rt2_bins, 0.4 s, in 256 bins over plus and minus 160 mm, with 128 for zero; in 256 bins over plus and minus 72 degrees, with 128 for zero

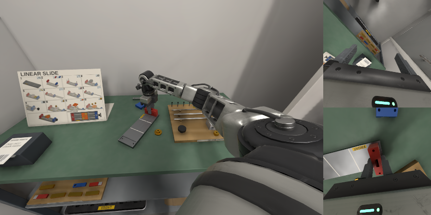R 531 -369 43, 1 -6 -100, 35 -93 6, 24. L 420 261 301, 0 0 -100, 0 100 0, 110. Base. Head -43 36. Camera 104 -60 445, 59 -55 -59, -68 -73 0

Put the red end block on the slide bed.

0 128 126 125 134 128 128 254 128 128 128 128 128 128 0 128 128 128 128 128
